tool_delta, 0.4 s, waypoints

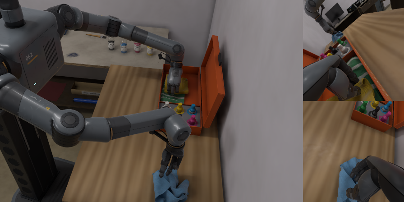R 85 941 637, -31 79 -53, 39 61 69, 28, tips 16 25 124, 26 69 125, 6 69 125, -13 40 67. L 141 1003 1172, 1 100 0, 10 0 100, 7, tips 17 -26 124, 24 -49 124, 6 -49 124, -13 -40 66. Base. Camera 1027, 3 67 74, 100 -4 0

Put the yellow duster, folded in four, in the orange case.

R500500500500500500501t500500500i500500500m500500500r500500499 L500500503501500500494t502476493i499509496m500510495r500500495 B499500500
